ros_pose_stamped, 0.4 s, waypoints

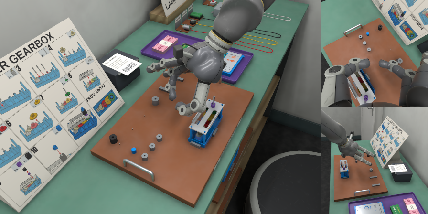R 433 459 118, 27 50 -82, 91 -42 5, 21, tips 0 -23 158, 30 124 157, 0 21 161, -30 124 157. Camera 82 857 624, 51 -50 -70, -73 -68 -5
pose: {position: {x: 0.4330, y: 0.4594, z: 0.1178}, orientation: {x: -0.799, y: -0.522, z: -0.264, w: 0.142}}
gripper: {position: 0.0213}
thumb: {thumb_x: 0.0000, thumb_y: -0.0235, thumb_z: 0.1578}
index: {index_x: 0.0303, index_y: 0.1244, index_z: 0.1570}
middle: {middle_x: 0.0000, middle_y: 0.0211, middle_z: 0.1605}
ring: {ring_x: -0.0303, ring_y: 0.1244, ring_z: 0.1570}

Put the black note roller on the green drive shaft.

pose: {position: {x: 0.4976, y: 0.5550, z: 0.0885}, orientation: {x: -0.905, y: -0.326, z: -0.267, w: 0.063}}
gripper: {position: 0.0214}
thumb: {thumb_x: 0.0000, thumb_y: -0.0237, thumb_z: 0.1579}
index: {index_x: 0.0303, index_y: 0.1245, index_z: 0.1569}
middle: {middle_x: 0.0000, middle_y: 0.0212, middle_z: 0.1604}
ring: {ring_x: -0.0303, ring_y: 0.1243, ring_z: 0.1570}
